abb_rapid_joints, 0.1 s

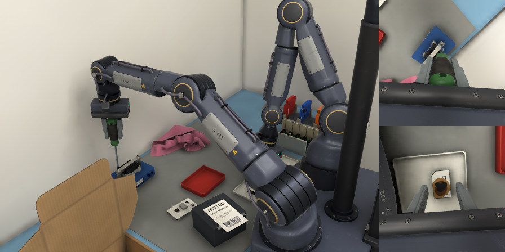R joints -14 33 -5 145 -12 0 119, 265 -94 48, 4 30 -95, 99 -12 0, 50. L joints -22 66 -41 32 15 89 -57, 665 134 221, 2 3 -100, 85 52 4, 31. Torso joints 578. Base. Camera -202 952 939, 49 -70 -52, -83 -55 -5
T_ROB_R: MoveAbsJ [-13.9,33.2,-4.9,144.8,-12.3,0.2,118.7], vmax, fine, tool0;
T_ROB_R: g_MoveTo 50.2;
T_ROB_L: MoveAbsJ [-22.3,66.0,-41.5,31.9,15.3,88.5,-56.7], vmax, fine, tool0;
T_ROB_L: g_MoveTo 31.4;
Set_torso [577.5];
Set_base [0.0,0.0,0.0];

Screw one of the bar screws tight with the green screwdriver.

T_ROB_L: MoveAbsJ [-21.9,64.6,-37.0,33.8,11.3,86.2,-82.4], vmax, fine, tool0;
T_ROB_L: g_MoveTo 0.1;
Set_base [-0.2,-0.2,0.0];
